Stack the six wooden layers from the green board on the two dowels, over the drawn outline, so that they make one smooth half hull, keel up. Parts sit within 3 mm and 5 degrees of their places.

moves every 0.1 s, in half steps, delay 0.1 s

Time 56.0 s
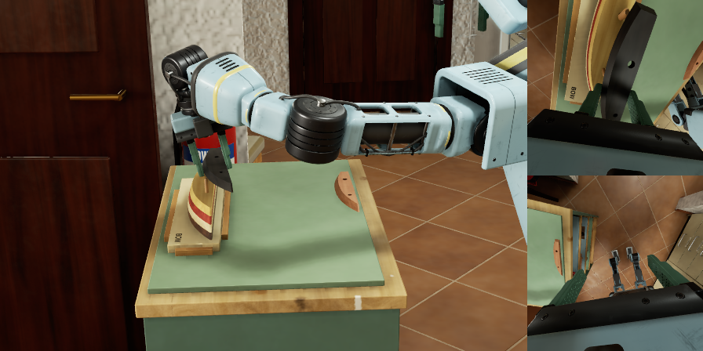C520 R610596751500600500590500543110e676576764 L471643662520598502597480515046e519606614

L500500510
L500500510500502500500e503476505
L501500511500504500500
L501500511
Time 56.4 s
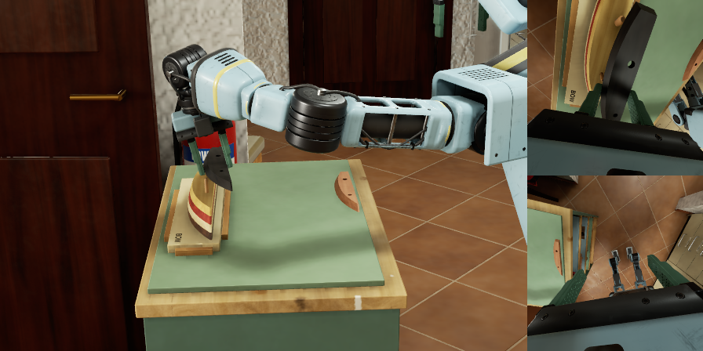C520 R610596751500600500590500543110e676576764 L471643664520598502597480513046e519602616

L500500510501502498500
L500500510501502498500
L500500513500504500500
L500500513e500484510
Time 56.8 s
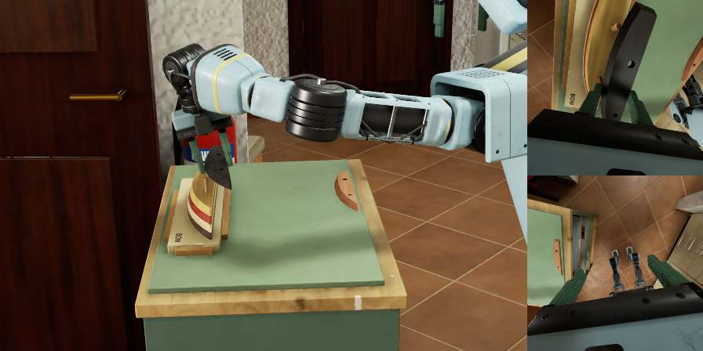C520 R610596751500600500590500543110e676576764 L471643667521598501597479511046e519599617

L500500510500502500500e502484507
L501500508502502501500e501484506
L501500508500502500500e502486507
L502502517500504500500
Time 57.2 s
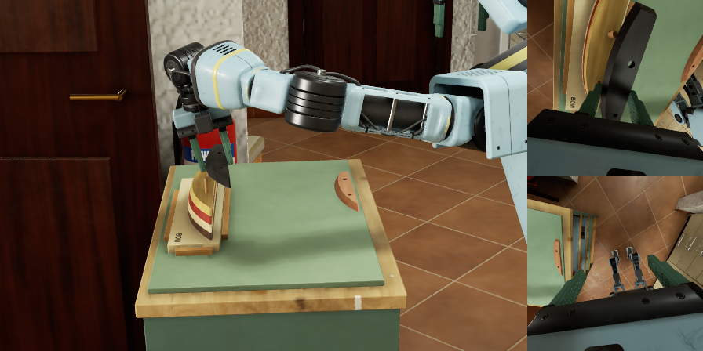C520 R610596751500600500590500543110e676576764 L471643669520598501598480509046e519596619

L501506534500510500500
L502508542500512500500
L501506528
L500502510
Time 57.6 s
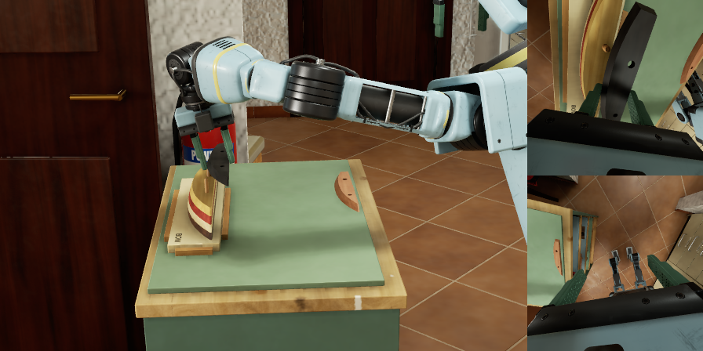C520 R610596751500600500590500543110e676576764 L472644675520598499598480503046e519592625

hold
hold
hold
hold
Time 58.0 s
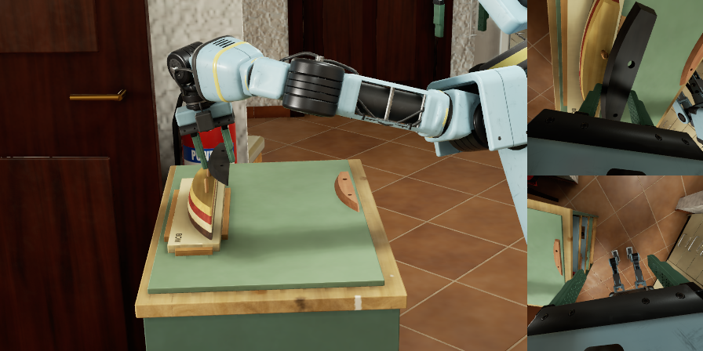C520 R610596751500600500590500543110e676576764 L472645677520598500598480502046e518592626

hold
L496500499
L487500500
L474502500501500498500
L464504500
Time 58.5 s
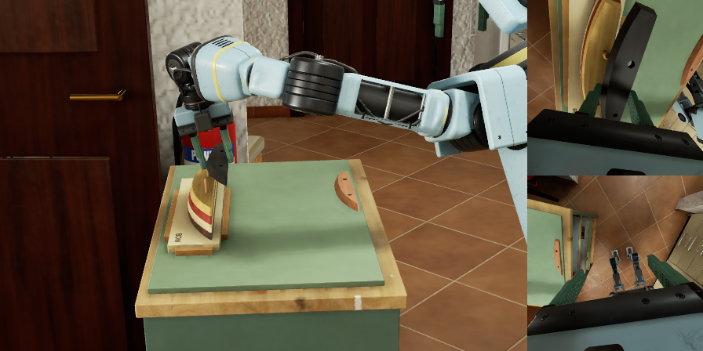C520 R610596751500600500590500543110e676576764 L470645677520598500598480502046e518591627

L464504500
L473504499
L486508499
L494512501
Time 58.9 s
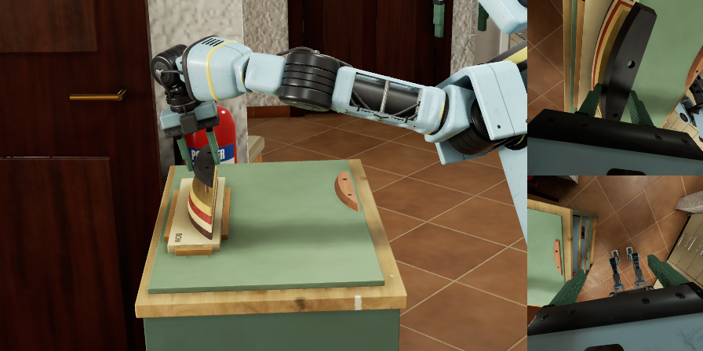C520 R610596751500600500590500543110e676576764 L464646677521598500598479502046e517591635

L500514500
L500516500
L500520500
L500524500
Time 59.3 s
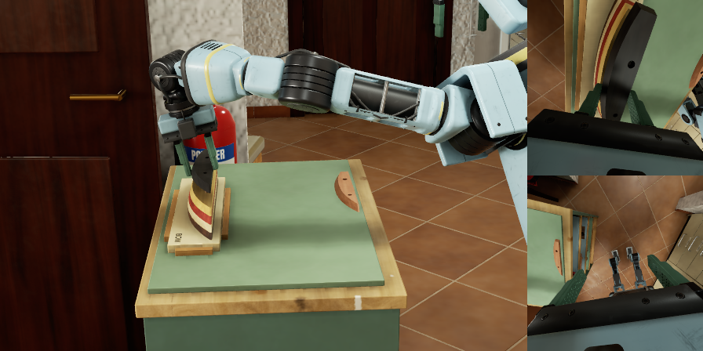C520 R610596751500600500590500543110e676576764 L463648677521598500598479502046e517592636

L500524500501500498500
L500520500
L500512500
hold
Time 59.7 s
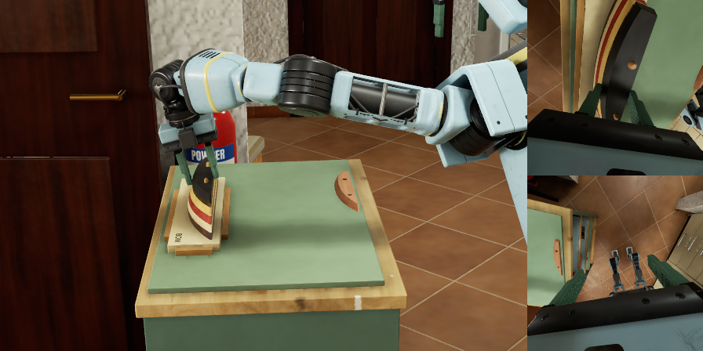C520 R610596751500600500590500543110e676576764 L463654677522598500598478502046e516594635

L500502500
hold
hold
L500500500500500500510
L500500500500500500507
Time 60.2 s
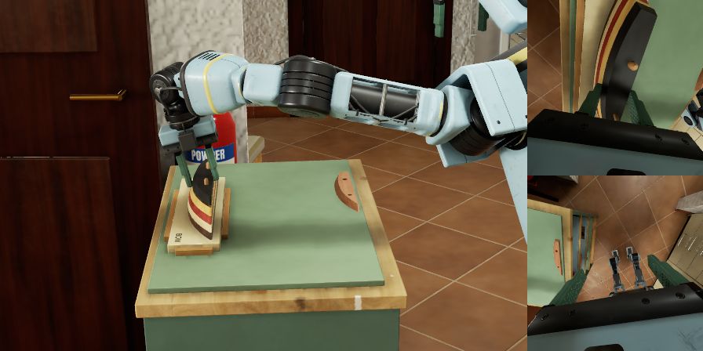C520 R610596751500600500590500543110e676576764 L463654677522598500598478502046e516595635

hold
hold
hold
L500494500
L502486501
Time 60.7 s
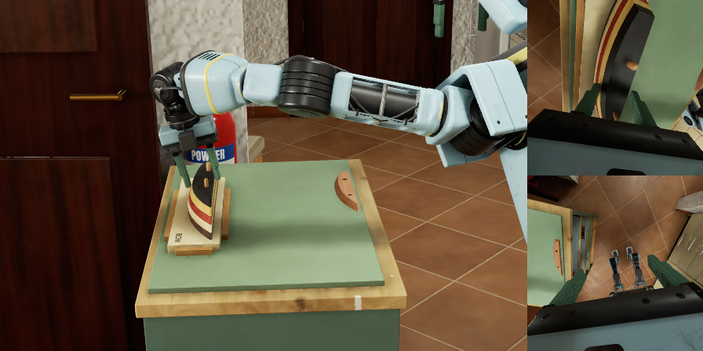C520 R610596751500600500590500543110e676576764 L463654677522598500598478502053e516595635

L508468503499500502500
L521454509
L551450520499500504500
L578456531501500506492
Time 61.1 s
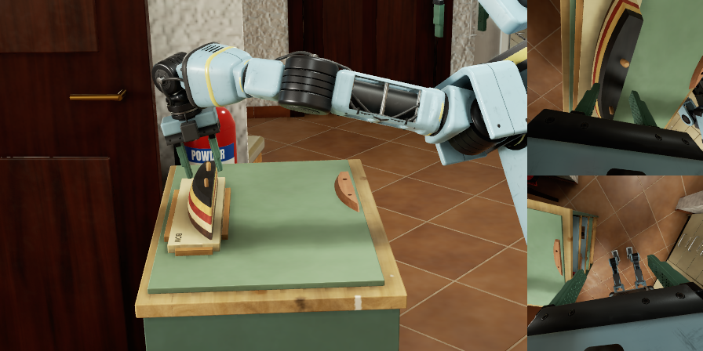C520 R610596751500600500590500543110e676576764 L465648678521598500598479502053e517592633

L596472537499500507500
L603488540499500507500
L606498543499500507500
L609502543499500507500
